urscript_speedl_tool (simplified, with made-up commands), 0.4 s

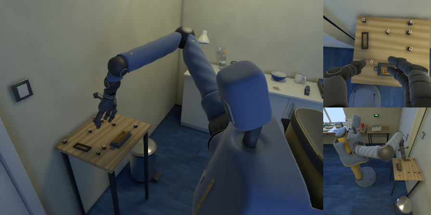R -300 686 922, -30 95 10, 42 4 91, 56, tips 0 -41 176, 15 38 178, -15 38 178. Base. Camera 1658, 1 54 84, 100 -2 0

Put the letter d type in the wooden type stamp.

speedl(in_tool([-0.004, -0.060, 0.002, 0.00, 0.04, 1.59]), a=5)
rq_move(201)
set_thumb([0.000, 0.022, 0.000])
set_index([0.000, -0.019, 0.000])
set_middle([0.000, -0.019, 0.000])
set_base([0.000, 0.000, 0.000])
